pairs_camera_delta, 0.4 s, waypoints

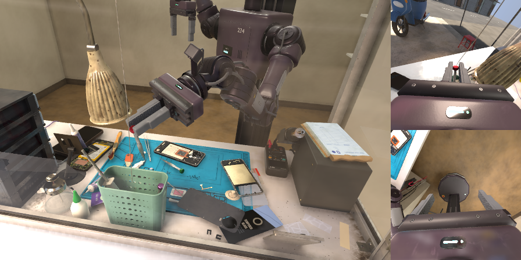R -52 -373 952, -5 85 52, -59 -44 67, 110. L -109 -9 449, -74 56 -38, -67 -56 48, 14. Camera 494, 5 -85 -52

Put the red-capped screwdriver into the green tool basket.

R: position x=+0 y=+0 z=+0 rotation rx=-0.1 ry=+0.0 rz=+0.0 | L: position x=+0 y=-2 z=-3 rotation rx=-1.1 ry=-0.7 rz=+0.5 grip=-14
